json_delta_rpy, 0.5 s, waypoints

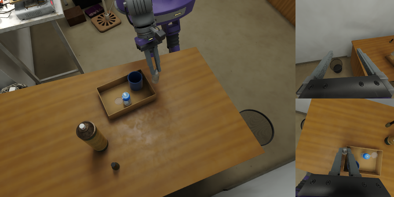R 449 -237 177, 42 7 -90, 16 -99 0, 16. L 349 257 401, 87 -14 -47, -12 -99 6, 80. Camera 820 -400 733, -43 15 -89, 35 94 -1

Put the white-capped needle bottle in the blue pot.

{"right": {"position": {"x": -66.0, "y": -65.3, "z": -16.4}, "rotation": {"roll": -0.1, "pitch": 0.4, "yaw": -5.5}, "grip": 0.00}, "left": {"position": {"x": -0.1, "y": 0.0, "z": 0.0}}}
